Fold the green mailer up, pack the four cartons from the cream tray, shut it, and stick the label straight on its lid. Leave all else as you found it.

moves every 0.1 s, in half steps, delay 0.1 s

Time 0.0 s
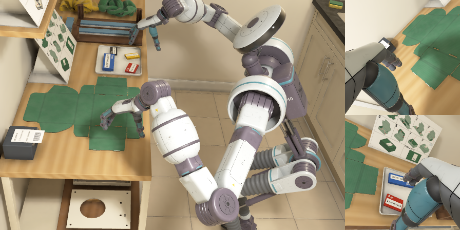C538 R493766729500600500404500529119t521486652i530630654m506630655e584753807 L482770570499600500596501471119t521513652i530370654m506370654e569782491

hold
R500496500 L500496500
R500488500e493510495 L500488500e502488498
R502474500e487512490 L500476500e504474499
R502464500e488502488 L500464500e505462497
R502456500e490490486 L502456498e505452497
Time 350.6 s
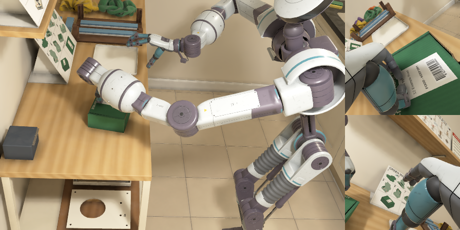C538 R488762697430571508430429508119t521486652i530629654m506630655e604719788 L450794648500600502492502400005t525460631i527424633m509446591e537746561

L512418453504484501500t499541521i495458520e508490414
L531438420506472501500t498544514i497457512m500500501
L541460395508464501500t497533504
L542464391508460501500t497516499i500488498
L540470393508460501500t498507499
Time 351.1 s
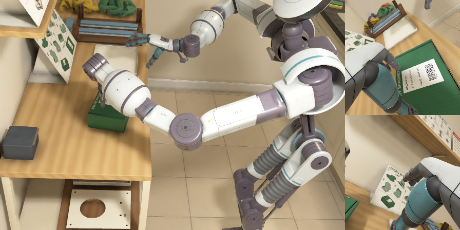C538 R488762697430571507430429508119t521486652i530629654m506630655e604719788 L455778632497600505513505401079t523510653i522375654m509446592e544748532

L539472395508460501500
L539470397508462501500e570512380
L541470395508462501500e571504386
L542470393508462501500
L540472393508460501500
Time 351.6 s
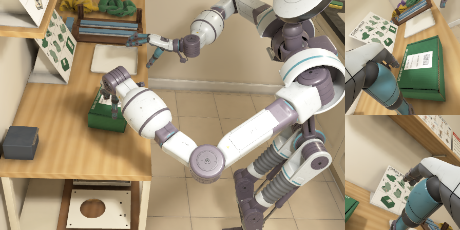C538 R488762697430571507430429508119t521486652i530629654m506630655e604719788 L465770606492599510546513412085t521514651i521371653m509446592e562752502

L539472397506460501500
L536472404506464501500
L524482439504478501500
L510496475
L500502500
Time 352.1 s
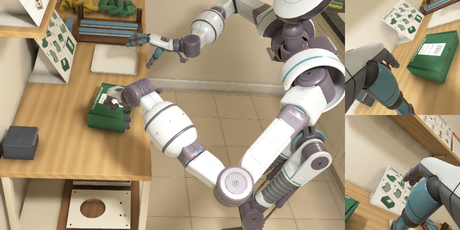C538 R488762697430571508430429508119t521486652i530629654m506630655e604719788 L474764584487598513568518429085t521514651i521371653m509446592e577751486

hold
hold
hold
hold
L502500498
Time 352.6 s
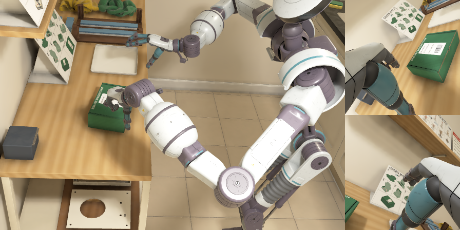C538 R488762697430571508430429508119t521486652i530629654m506630655e604719788 L473764584488598513568517428085t521514652i521371653m509446592e576751486

hold
hold
hold
hold
hold
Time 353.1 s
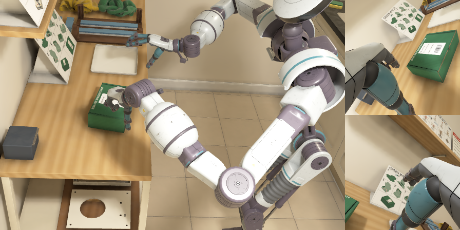C538 R488762697430571508430429508119t521486652i530629654m506630655e604719788 L473764584488598513568517428085t521514652i521371653m509446592e577751486

hold
hold
hold
hold
hold
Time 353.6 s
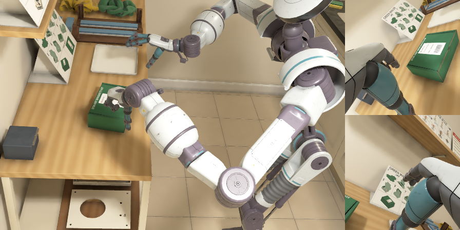C538 R488762697430571508430429508119t521486652i530629654m506630655e604719788 L473764584488598513568517428085t521514652i521371653m509446592e577751486

done
